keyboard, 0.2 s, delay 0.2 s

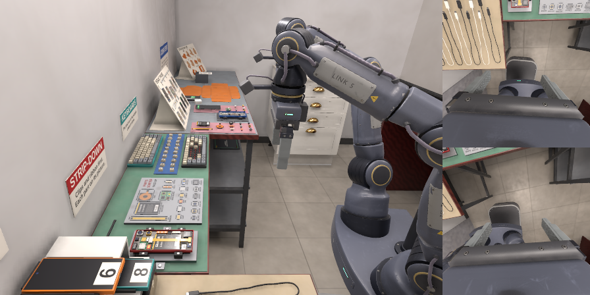R 203 279 896, 0 100 0, 8 0 100, 110. L 142 290 586, 0 100 0, 7 0 100, 110. Base. Camera 604, 2 44 90, 100 -3 0

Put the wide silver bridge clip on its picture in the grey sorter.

R> s1 L> s1 B 31 -44 1.0
